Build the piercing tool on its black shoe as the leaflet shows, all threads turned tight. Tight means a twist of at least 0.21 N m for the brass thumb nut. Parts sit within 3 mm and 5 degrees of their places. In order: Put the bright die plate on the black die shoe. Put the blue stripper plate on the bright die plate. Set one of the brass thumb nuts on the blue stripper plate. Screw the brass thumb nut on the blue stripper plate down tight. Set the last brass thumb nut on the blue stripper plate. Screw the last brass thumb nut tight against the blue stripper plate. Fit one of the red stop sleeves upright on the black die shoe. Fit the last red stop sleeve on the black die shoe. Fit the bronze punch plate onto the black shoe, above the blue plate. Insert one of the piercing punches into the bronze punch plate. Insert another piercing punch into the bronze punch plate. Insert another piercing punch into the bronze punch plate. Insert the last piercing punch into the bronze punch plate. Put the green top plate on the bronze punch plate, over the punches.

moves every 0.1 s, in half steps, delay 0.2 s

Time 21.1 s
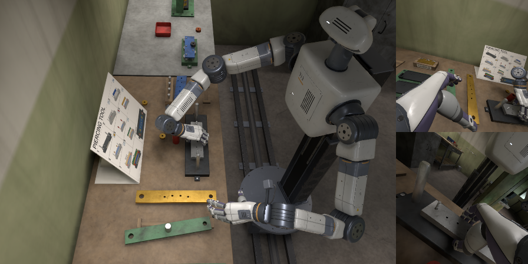C552 R508792470518598510597481514051t515516624i521582626m504580625r488579622l472575609e525721513 L532746374472564571593500537096t515512623i521394624m504394625r487393622l472396602e639759357

Rt500495500i500505500m500505500r500505500l500506500
Rt500487501i500509500m500509500r500511500l500515500
R504514503t500486501i500504500m500507500r500508500
Rt500485500l501506500
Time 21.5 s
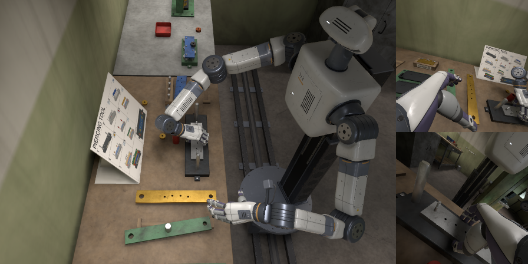C552 R508792470518598510597480513056t515514623i521585626m504583626r488582622l472579609e525722513 L532746374472564571593500537096t515512623i521394624m504394625r487393622l472396602e639759357

Rt499485500l500502499
Rt499485499m500499500
Rt499485499
R500514502t499485499
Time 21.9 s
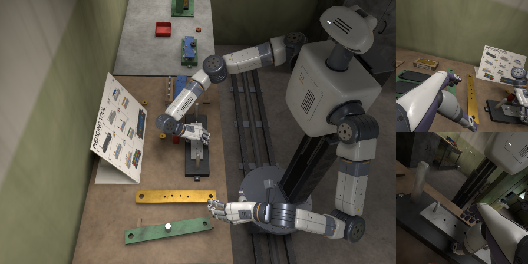C552 R508791470519598510597480513066t515509625i521589626m504590626r488590622l473590609e525722513 L532746374472564571593500537096t515512623i521394624m504394625r487393622l472396602e639759357

R500506502t499485498e499498494
R500486502t499486498e496488501
R500464502e492482509
R500440500t500504501e490470516
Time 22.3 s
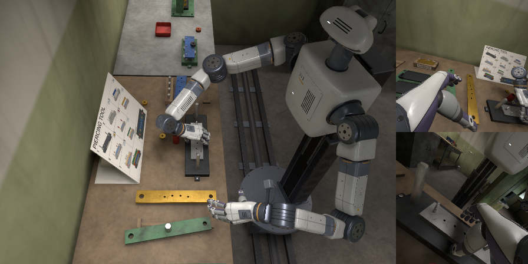C552 R508791470519598510597480513077t515498624i521589626m504589626r488590622l473589609e524720514 L532746374472564571593500537096t515512623i521394624m504394625r487393622l472396602e639759357

R502430502t501510501e489464522
R502446500t501510501e491470514
R500468500e494478507
R500486500t500503500
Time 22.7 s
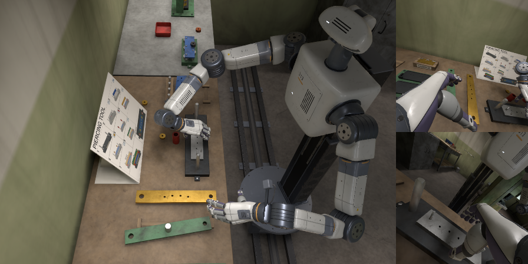C552 R508779470520597511597479513074t515500624i521589626m504589626r488590622l473589609e522714518 L532746374472564571593500537096t515512623i521394624m504394625r487393622l472396602e639759357

hold
Rt500501500
R500500500
hold
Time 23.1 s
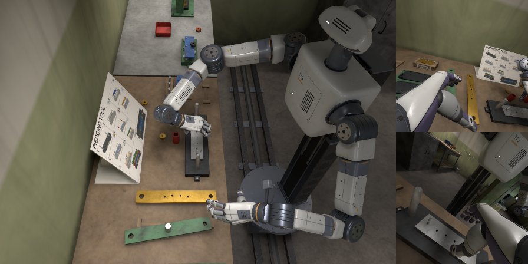C552 R508776470520597511597479513070t515504624i521589626m504589626r488590622l473589609e522712519 L532746374472564571593500537096t515512623i521394624m504394625r487393622l472396602e639759357

hold
R498502500
R498504500
hold
hold
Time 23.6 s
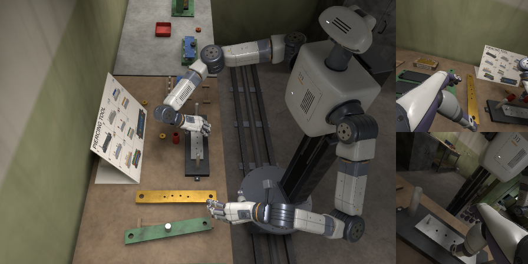C552 R508776470520597511597478513070t515504624i521589626m504589626r488590622l473589609e522712518 L532746374472564571593500537096t515512623i521394624m504394625r487393622l472396602e639759357

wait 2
Rt500497500i499504500m500490497r500496499l500503499
Rt500492500i497510500m500472486r500479493l501489502
Rt500487500i495514499m502458463r501457474l505462493
Rt500487499i495511498m502467456r502457452l507449469
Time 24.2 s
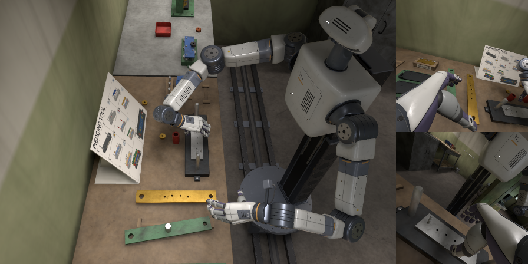C552 R508776470520597511597478513070t515503624i521592626m504583624r488587621l473589609e522712518 L532746374472564571593500537096t515512623i521394624m504394625r487393622l472396602e639759357

Ri497506498m502484469r502474457l503466451
Rt500496499r501493472l500489460
Rm500499494l499502480
Rm500500495r500500495l500502495
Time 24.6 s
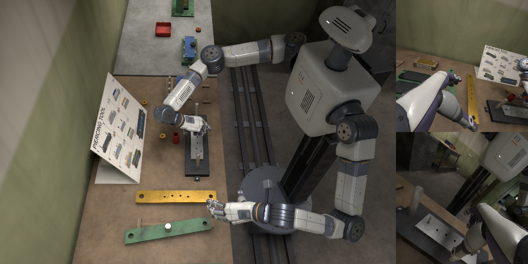C552 R508776470520597511597478513070t515489623i515605624m506544580r490540574l479537572e522712518 L532746374472564571593500537096t515512623i521394624m504394625r487393622l472396602e639759357

R500500502t500509502i500491501l501501497
R499498506500504500500t500512502i500488501
R498496512502510500500t500513501
R496492522504518501500t500504501i500501500r500500499l500500499
